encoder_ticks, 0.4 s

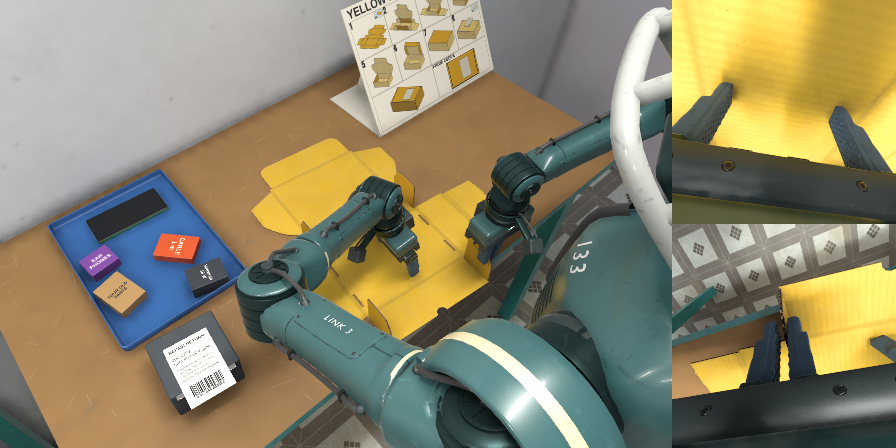R joints 69 43 -96 122 65 -81 81, 334 -137 65, 1 0 -100, -1 100 0, 9. L joints 69 15 -97 80 79 -59 -24, 455 -25 17, 0 -28 -96, 100 0 0, 92. Torso joints 480. Base. Camera 3 415 879, 52 -34 -78, -55 -83 -1
2833,2541,951,3439,2791,1128,2974,9,2833,2223,939,2957,2942,1372,1772,92,480,0,0,2048

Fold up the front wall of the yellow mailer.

2846,2537,967,3410,2833,1125,2935,1,2825,2221,934,2948,2935,1379,1771,92,480,0,0,2048
